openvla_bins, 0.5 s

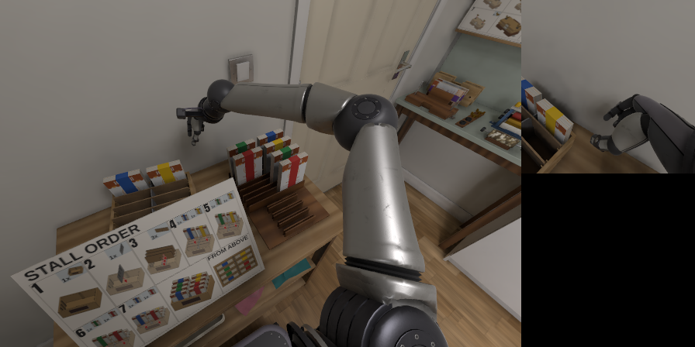R -200 -105 616, -36 74 58, -46 -67 58, 18, tips 13 18 104, 13 61 105, 6 36 62, -8 34 55. Base. Head -29 49. Camera 649, 0 -66 -75

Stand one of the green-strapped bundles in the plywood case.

205 121 171 128 123 123 55 128 128 128 128 128 128 128 128 128 128 128 128 128 128 128 128 128
